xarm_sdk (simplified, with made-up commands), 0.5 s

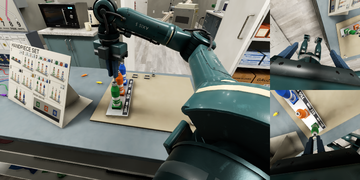R 437 -313 206, 1 1 -100, -97 -24 -1, 13. L 352 7 401, 0 0 -100, 0 -100 0, 110. Base. Head -47 38. Camera 88 -63 455, 54 -58 -62, -73 -68 0
right.set_servo_cartesian([437.0, -312.9, 205.9, -179.6, 0.2, -75.8])
right.set_gripper_position(98)
left.set_servo_cartesian([352.3, 7.2, 401.3, 180.0, 0.0, 0.0])
left.set_gripper_position(850)
base.move(0.0, 0.0, 0.0)
head.move(-47.0, 38.1)

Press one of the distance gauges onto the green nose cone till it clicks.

right.set_servo_cartesian([437.4, -313.1, 197.2, -179.7, 0.2, -75.8])
left.set_servo_cartesian([352.5, 7.1, 401.2, 180.0, 0.0, 0.0])
base.move(0.1, 0.0, 0.0)
